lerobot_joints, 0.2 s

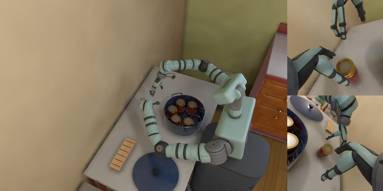R joints 82 54 -52 82 123 -83 0, 586 -131 1019, -1 0 -100, 39 92 -1, 80, tips 13 -7 104, 18 86 105, 3 86 105. L joints 74 28 -41 75 86 -76 41, 616 -21 964, -10 -26 -96, -81 58 -8, 81, tips 13 8 104, 18 -86 105, 3 -87 105. Torso joints 217. Base. Camera 105 938 2345, 32 -57 -76, -90 -44 -4
{"right_j1.pos": 82.4, "right_j2.pos": 54.0, "right_j3.pos": -52.3, "right_j4.pos": 82.1, "right_j5.pos": 123.3, "right_j6.pos": -82.6, "right_j7.pos": 0.0, "right_grip.pos": 100, "right_thumb_x.pos": 12.9, "right_thumb_y.pos": -7.2, "right_thumb_z.pos": 104.1, "right_index_x.pos": 17.8, "right_index_y.pos": 86.0, "right_index_z.pos": 105.3, "right_middle_x.pos": 3.4, "right_middle_y.pos": 85.7, "right_middle_z.pos": 105.0, "left_j1.pos": 74.3, "left_j2.pos": 27.8, "left_j3.pos": -41.2, "left_j4.pos": 75.3, "left_j5.pos": 86.1, "left_j6.pos": -75.5, "left_j7.pos": 40.5, "left_grip.pos": 100, "left_thumb_x.pos": 12.6, "left_thumb_y.pos": 7.6, "left_thumb_z.pos": 104.1, "left_index_x.pos": 18.1, "left_index_y.pos": -86.3, "left_index_z.pos": 105.2, "left_middle_x.pos": 3.0, "left_middle_y.pos": -86.9, "left_middle_z.pos": 105.4, "t1.pos": 216.5, "forward.pos": 0.0, "left.pos": 0.0, "turn_left.pos": 0.0}

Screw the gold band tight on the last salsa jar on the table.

{"right_j1.pos": 84.0, "right_j2.pos": 42.0, "right_j3.pos": -51.5, "right_j4.pos": 68.3, "right_j5.pos": 129.0, "right_j6.pos": -89.5, "right_j7.pos": -16.6, "right_grip.pos": 100, "right_thumb_x.pos": 12.8, "right_thumb_y.pos": -7.6, "right_thumb_z.pos": 103.9, "right_index_x.pos": 17.8, "right_index_y.pos": 85.8, "right_index_z.pos": 105.3, "right_middle_x.pos": 3.4, "right_middle_y.pos": 85.5, "right_middle_z.pos": 105.0, "left_j1.pos": 68.1, "left_j2.pos": 28.3, "left_j3.pos": -33.2, "left_j4.pos": 68.5, "left_j5.pos": 97.8, "left_j6.pos": -69.6, "left_j7.pos": 28.3, "left_grip.pos": 100, "left_thumb_x.pos": 13.1, "left_thumb_y.pos": 10.4, "left_thumb_z.pos": 103.6, "left_index_x.pos": 18.0, "left_index_y.pos": -88.8, "left_index_z.pos": 104.6, "left_middle_x.pos": 3.0, "left_middle_y.pos": -89.5, "left_middle_z.pos": 105.2, "t1.pos": 216.5, "forward.pos": 0.0, "left.pos": 0.2, "turn_left.pos": 0.0}
